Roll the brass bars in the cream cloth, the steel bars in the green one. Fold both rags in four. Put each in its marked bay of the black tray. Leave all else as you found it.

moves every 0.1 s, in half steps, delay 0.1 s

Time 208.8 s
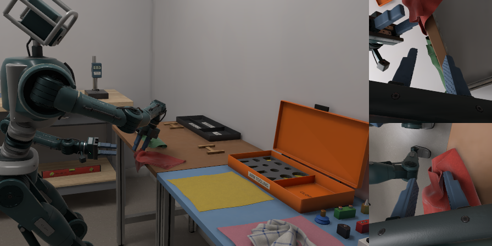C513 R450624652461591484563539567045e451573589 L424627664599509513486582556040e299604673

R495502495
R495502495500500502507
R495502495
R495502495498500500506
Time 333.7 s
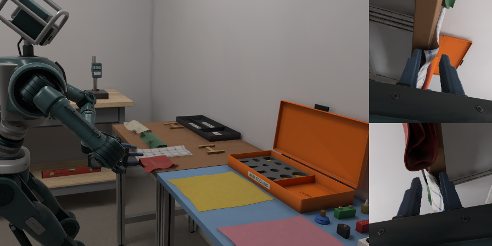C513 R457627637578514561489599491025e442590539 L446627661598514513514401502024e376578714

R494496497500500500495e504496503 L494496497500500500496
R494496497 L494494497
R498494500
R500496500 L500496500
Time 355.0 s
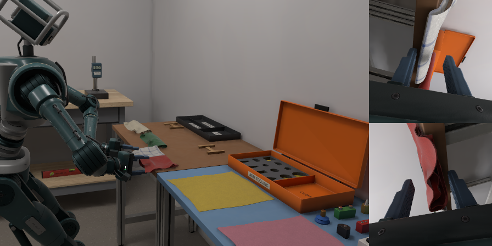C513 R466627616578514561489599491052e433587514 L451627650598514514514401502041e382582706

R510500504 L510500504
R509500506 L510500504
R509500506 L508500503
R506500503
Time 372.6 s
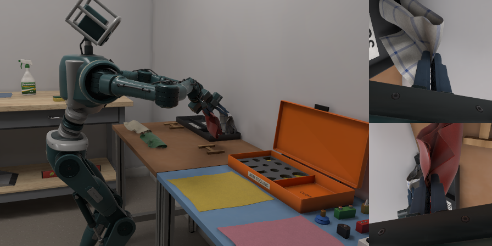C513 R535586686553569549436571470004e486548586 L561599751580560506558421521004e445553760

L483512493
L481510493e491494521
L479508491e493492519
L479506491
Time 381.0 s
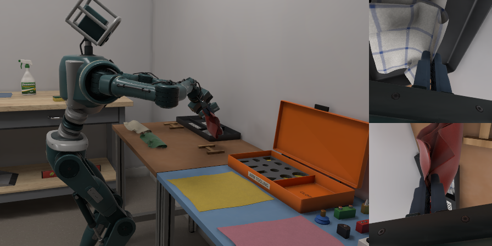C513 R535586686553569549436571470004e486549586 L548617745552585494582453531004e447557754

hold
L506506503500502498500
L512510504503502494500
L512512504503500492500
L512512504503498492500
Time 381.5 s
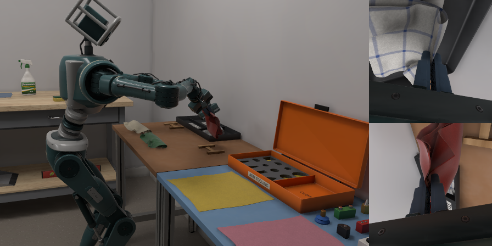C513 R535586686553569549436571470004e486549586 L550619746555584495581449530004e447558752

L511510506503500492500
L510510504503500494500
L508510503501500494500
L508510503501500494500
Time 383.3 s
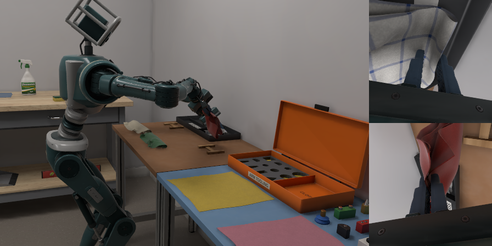C513 R535586686553569549436571470004e486549586 L554622747563578499575440528021e446562751

L506496503503500492500
L508496503503500492500
L510496504504500490500
L512496504506500489503
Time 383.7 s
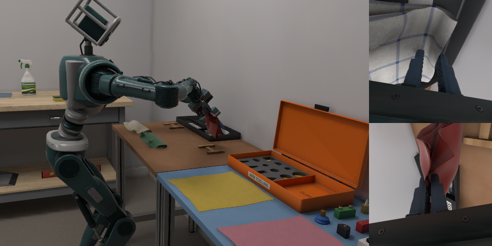C513 R535586686553569549436571470004e486549586 L555622748567574501571435526021e446562753

L513494506506500489500e501496496
L513494504504500488500
L513490504504500490500
L512488504503500492500
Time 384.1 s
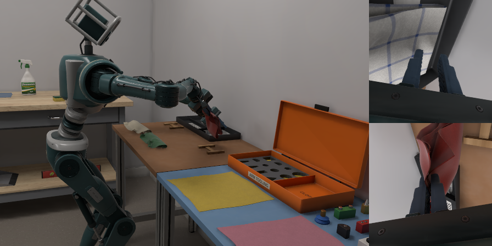C513 R535586686553569549436571470004e486548586 L558620749573568503565428524024e446562752

L510482504503500492500
L505480505503500494500
L501476504503500494500
L495472503501500496503
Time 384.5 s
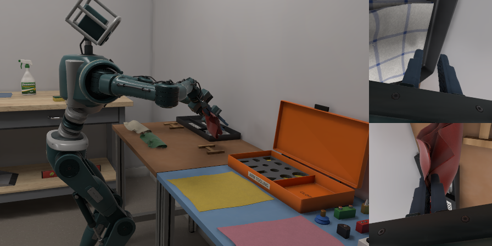C513 R535586686553569549436571470004e486548586 L560616750577564505562424522024e446560754

L483468505
L473464504500500502500
L465462504499500506500e481460554
L463460504497500506500e482460550
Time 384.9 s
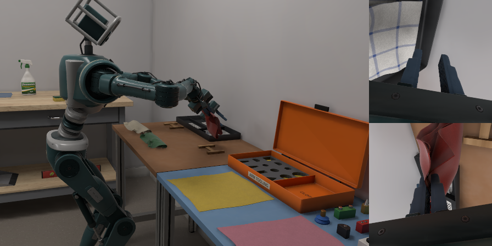C513 R535586686553569550436571470004e486548586 L556610751577563505561424522027e443556762

L463462504497500504500
L463462504497500504503
L465460504497500506500
L467464505
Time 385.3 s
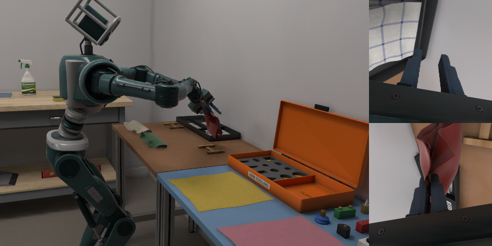C513 R535586686553569550436571470004e486548586 L548601752575566504563426523029e438548773

L479478503
L494494501500500502500
hold
hold
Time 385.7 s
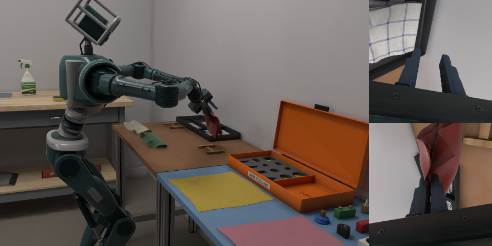C513 R535586686553569549436571470004e486548586 L543596752574568504565428524030e435544778

hold
L500500500
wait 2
R506500525 L482496513501498504503
R514500551 L466494525503496507505
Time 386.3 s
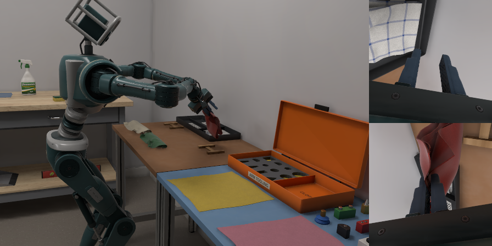C513 R536586688553569550436571470004e487548588 L542595753573569504566429524032e434543779

R515498559 L460494532501494508500
R515498557 L459494530501494508500
R517500557 L459490528503494509500e476478524
R515500557 L459494528503494509504e476480522
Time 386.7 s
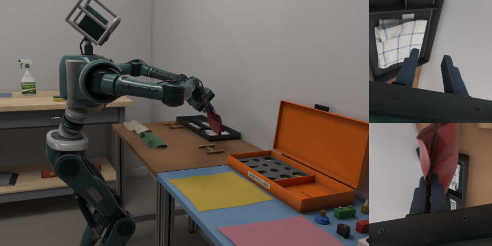C513 R539586701553569549436571470004e493549601 L532594760568573509569432526035e428540785

R515500557 L459494530503496509500e476486522
R515498557 L459494530503496509500e474486522
R515498557 L461490528503494509500
R515500557500498500500 L459494528500494510505
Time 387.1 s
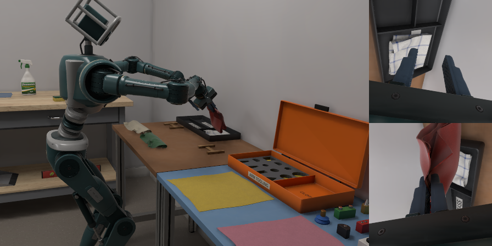C513 R542586714553569549436570470004e495549614 L523592766563577513572436527039e422537790

R515500557 L459494530500494510500
R515498557 L459492530503494509500
R515498557 L459492528503494509500
R515500557 L459494528503494509504
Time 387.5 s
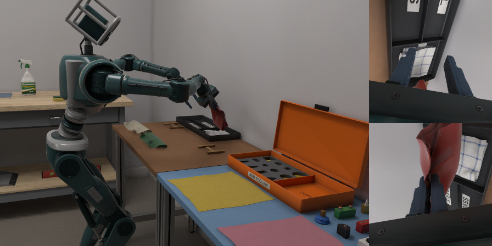C513 R546586727552569550436570469004e496550627 L514590772557580516575441530044e416534794

R517500557 L459494530503494509500
R517500557 L459494530503496509500
R515500559 L461492530503496509500
R513498555 L463492528501494508500e476486510
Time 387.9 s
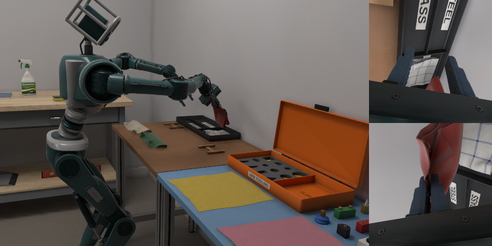C513 R549586738552569550436570469004e495550638 L506589778552583519577444531048e411533797

R509498532 L475496516
R503500509 L491498503500498502503
hold
L502500500
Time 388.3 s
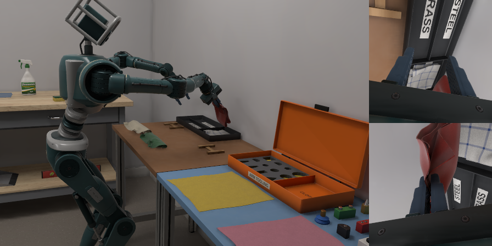C513 R550586744552569550436571469004e493549647 L502588780549585521578447533051e407531799

hold
hold
hold
hold
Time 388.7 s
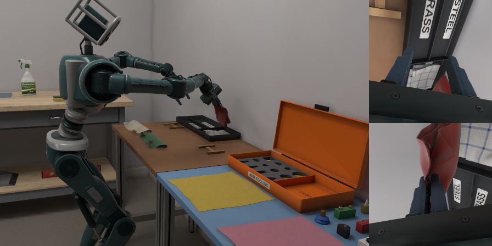C513 R550586744552569550436571469004e493549647 L502588781549585521578447533051e407531799

hold
hold
hold
hold
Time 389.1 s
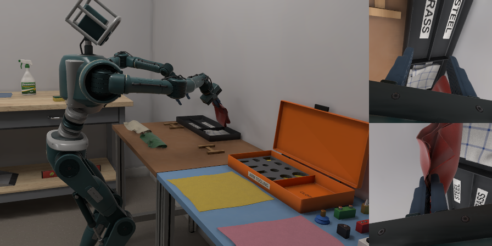C513 R550586744552569550436571469004e493549647 L502588781549585521578447534051e407531799

hold
hold
R498500500
hold
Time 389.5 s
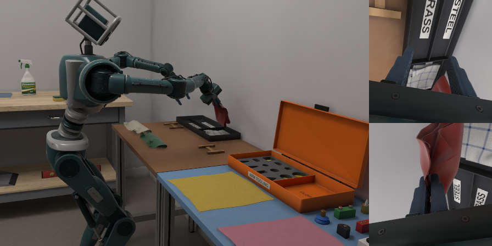C513 R550586744552569550436571469004e493549647 L502588781549585521578447534051e407531799

hold
hold
hold
hold
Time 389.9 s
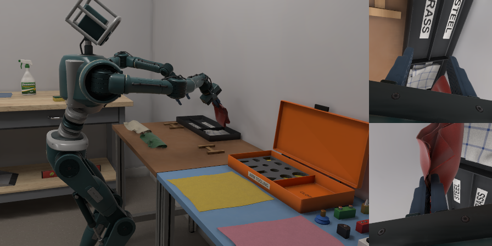C513 R550586744552569550436571469004e493549647 L502588781549585521578447534051e407531799

hold
hold
R512506504500500498500
R521514507503500496500
R525518510503498496500
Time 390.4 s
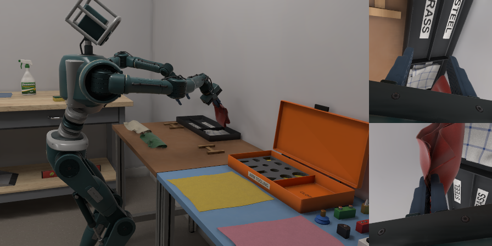C513 R552587745553568550437571469004e492551648 L502588781549585521578447534051e407531799

R525516508503500496500
R523514508501500496500
R521516509501500494500
R519518507
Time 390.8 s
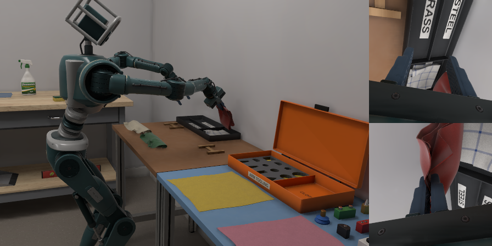C513 R557590747555566551439574470004e490553653 L502588781549585521578447534051e407531799

R513518504
R508516501
R504518503
R502518500
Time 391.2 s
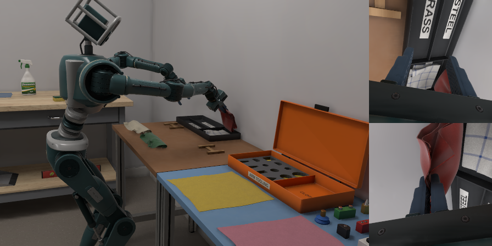C513 R560594748556565551440574471004e489554655 L502588781549585521578447534051e407531799

R498520498500500498500
R494518497
R490514496502500498500e507502485
R487512494
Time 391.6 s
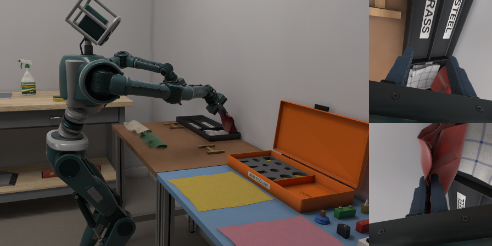C513 R559598748557564552441575471004e489556654 L502588781549585521578447533051e407532799

R483512493500500498500
R483514493500500498500
R483514493
R485516493500500498500
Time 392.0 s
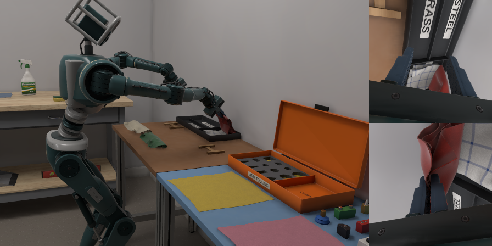C513 R556601746558563552442577472004e490557651 L502588781549585521578447533051e407532799

R487516496
R487516494502500498500
R487514494
R487516494500498498500
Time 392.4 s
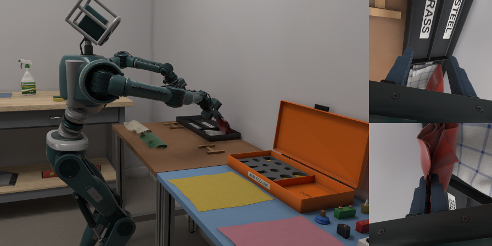C513 R553605745559561553444578473004e491560646 L502588781549585521578447534051e407532799

R487516494
R487516494500500498500
R487516496
R487516496502500498500
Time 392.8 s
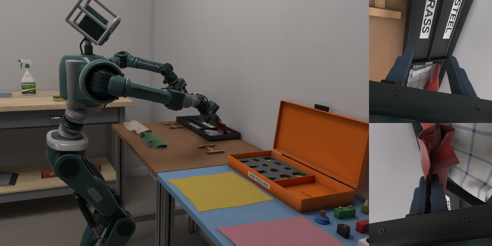C513 R550608743559560553445579472004e491563644 L502588781549585521578447534051e407532799

R488514496
R489514494500500498500
R488516496501500496500
R488516496
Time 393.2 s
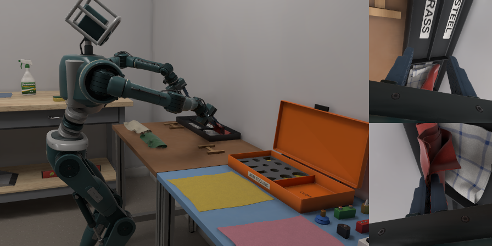C513 R547612742560559554446580473004e491566642 L502588781549585521578447534051e407532799

R490514496500500498500
R489516494500500498500e499506494
R491516494
R494508497
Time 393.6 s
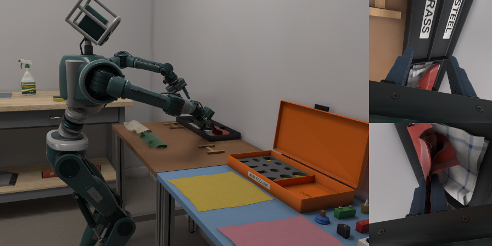C513 R545615741561557554448581474004e491568640 L502588781549585521578447534051e407531799

hold
hold
hold
hold
R496504499503500496500
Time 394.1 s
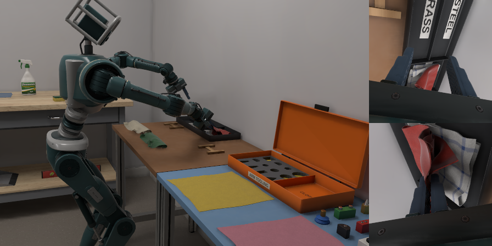C513 R544616741561557554448581473004e491568640 L502588781549585521578447534051e407531799

R492506497
R490508496503502496500
R490508496503502496500
R492510497501500494500
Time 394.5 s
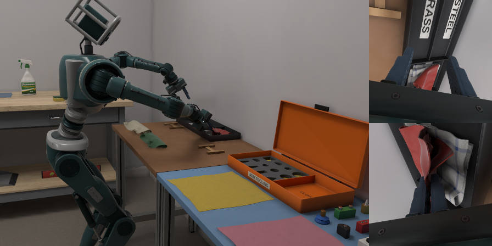C513 R542617740564554555450583476004e490571638 L502588781549585521578447534051e407531799

R494508497
R494508499500500498500
R494508499502500498500
R494508499
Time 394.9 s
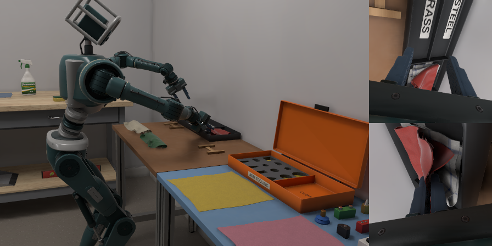C513 R541619740565552556452585476004e489573638 L502588781549585521578447534051e407531799

R496510497500500498500
R498510498
R498508498
R498504500
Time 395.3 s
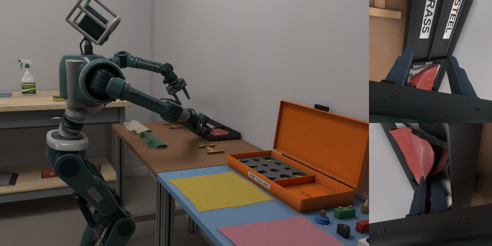C513 R540621740565552556453585476004e489574637 L502588781549585521578447534051e407531799

hold
hold
R500500500500500498510
R500500500500500498503
hold
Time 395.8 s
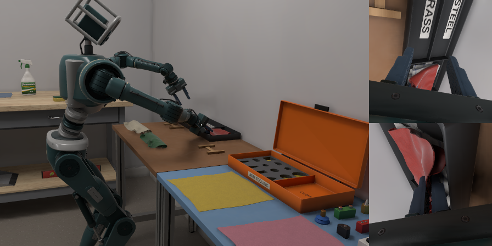C513 R540621740566551556454585477013e489575637 L502588781549585521578447534051e407531799

R498500500500500500497
R500498500500500500504
hold
R500500498500500500504
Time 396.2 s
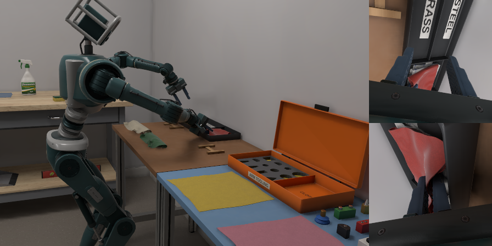C513 R540621740566551556454585476008e489575637 L502588781549585521578447534051e407531799

hold
R498500498
hold
R496498497500500500503
R495496495
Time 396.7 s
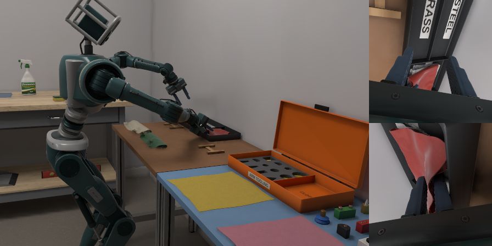C513 R540621739566551556454585477012e489575637 L502588781549585521578447534051e407531799

R491496492
R487494492
R485492490
R485490490
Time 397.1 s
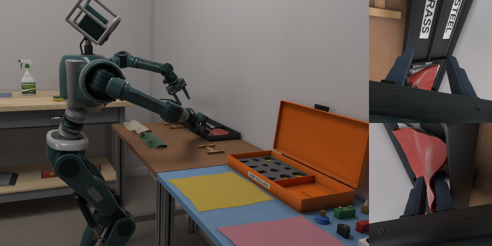C513 R538619738566551556454585477015e489574634 L502588781549585521578447534051e407531799

R485490490
R485490490
R487488490
R490486488
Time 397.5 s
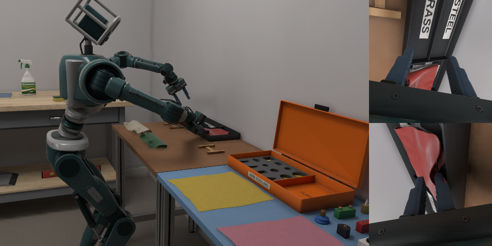C513 R535617735566551556454585476015e490574631 L502588781549585521578447534051e407531799

R488484488500500502503e508484485
R484480483497500506500
R483474479494500509503
R482470477494500513500
